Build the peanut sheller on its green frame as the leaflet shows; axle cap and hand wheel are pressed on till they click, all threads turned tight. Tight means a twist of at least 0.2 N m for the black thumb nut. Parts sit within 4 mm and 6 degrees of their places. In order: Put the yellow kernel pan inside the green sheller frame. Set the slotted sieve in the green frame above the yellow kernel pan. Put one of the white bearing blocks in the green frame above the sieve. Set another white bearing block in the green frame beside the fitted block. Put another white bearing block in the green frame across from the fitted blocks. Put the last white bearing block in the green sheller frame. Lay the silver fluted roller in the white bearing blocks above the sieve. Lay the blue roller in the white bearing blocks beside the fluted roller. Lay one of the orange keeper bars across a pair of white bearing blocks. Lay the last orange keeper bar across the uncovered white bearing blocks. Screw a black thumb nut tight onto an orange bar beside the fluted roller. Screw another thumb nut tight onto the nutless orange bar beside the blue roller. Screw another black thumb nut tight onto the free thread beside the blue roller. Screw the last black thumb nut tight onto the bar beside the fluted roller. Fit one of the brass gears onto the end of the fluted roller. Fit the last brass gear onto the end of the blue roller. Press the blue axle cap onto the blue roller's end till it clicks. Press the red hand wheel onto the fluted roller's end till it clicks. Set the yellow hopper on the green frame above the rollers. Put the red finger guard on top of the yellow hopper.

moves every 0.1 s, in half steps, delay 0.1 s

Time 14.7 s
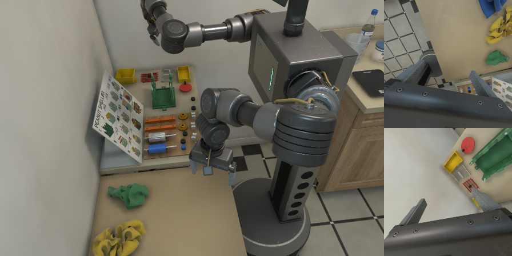C544 R453673606514581558453557432110e473633516 L503687388500600500409500541110e543597345

R508454565550520510500e495584512
R505446555551518512500e501586513
R499440545554514512500e506596518
R491438531555508514500e510596517
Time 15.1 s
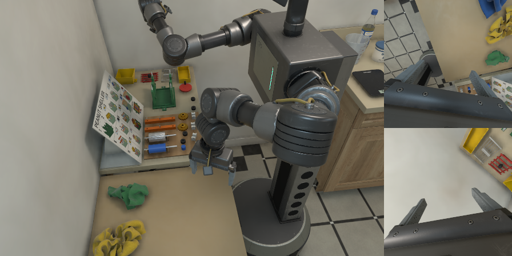C544 R454663618518558579440571462110e472649518 L503687388500600500409500541110e543597345

R482436517559504514500e516602516
R472436500560498515500e522602517
R465440484558492515500e528604520
R456444465559486516500e536604521
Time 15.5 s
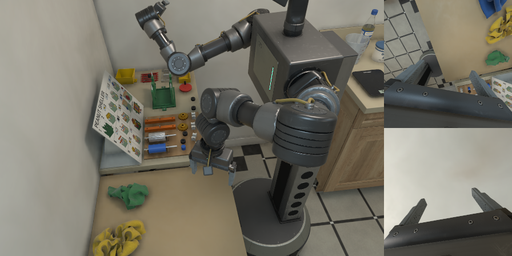C544 R450650621516524596432573493110e475668522 L503687388500600500409500541110e543597345

R448450447560480515500e541604527
R444454433561476513500e545600533
R444458422560474511500e545592545
R448458412563476509500e542582559
